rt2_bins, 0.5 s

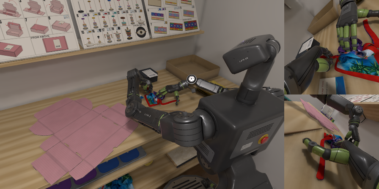R 544 -21 734, 9 38 -92, 20 90 39, 80, tips 112 26 67, 21 116 120, 4 125 121, -13 114 119, -29 102 103. L 638 83 762, 3 -6 -100, -43 90 -7, 10, tips 20 -62 114, 21 -87 125, 4 -86 124, -10 -38 58, -21 -38 55. Base. Camera -291 546 1466, 75 -34 -57, -40 -91 2

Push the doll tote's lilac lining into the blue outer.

0 128 128 128 128 128 128 48 128 128 128 128 128 128 128 128 128 128 128 128 128 128 128 130 118 128 128 128 128 228 128 128 128 128 128 128 128 128 128 128 128 128 128 128 128 128 128 128
